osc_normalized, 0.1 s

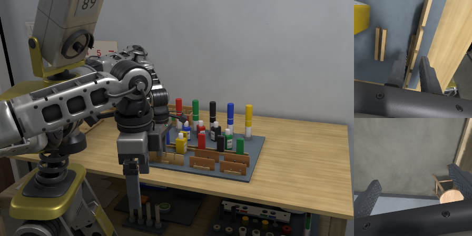R 301 -364 1127, 0 0 -100, 0 100 0, 110. L 274 249 877, 0 0 -100, -30 -95 0, 22. Base. Camera 423 -987 1524, -7 92 -38, 100 6 -4

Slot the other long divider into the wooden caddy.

[0.000, 0.000, 0.000, 0.000, 0.000, 0.000, -1.00, 0.000, 0.000, -0.015, 0.000, 0.000, 0.000, 0.60, 0.000, 0.000, 0.000]
